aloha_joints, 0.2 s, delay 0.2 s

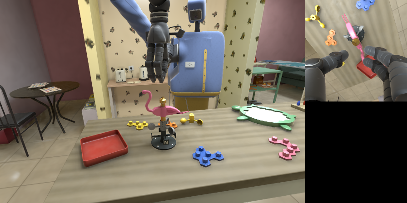R joints 138 29 -127 98 -75 38 165, 771 -213 292, 0 0 -100, 97 -26 0, 34, tips 0 -29 176, 15 27 178, -15 27 178. Torso joints 787. Camera 1355 -154 403, -93 -14 -34, -14 99 -4
[2.412, 0.511, -2.217, 1.707, -1.317, 0.672, 2.876, 0.22, 0.000, -0.029, 0.176, 0.015, 0.027, 0.178, -0.015, 0.027, 0.178, 0.787]

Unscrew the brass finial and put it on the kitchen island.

[2.371, 0.517, -2.208, 1.752, -1.273, 0.622, 2.938, 0.22, 0.000, -0.029, 0.176, 0.015, 0.028, 0.178, -0.015, 0.028, 0.178, 0.787]
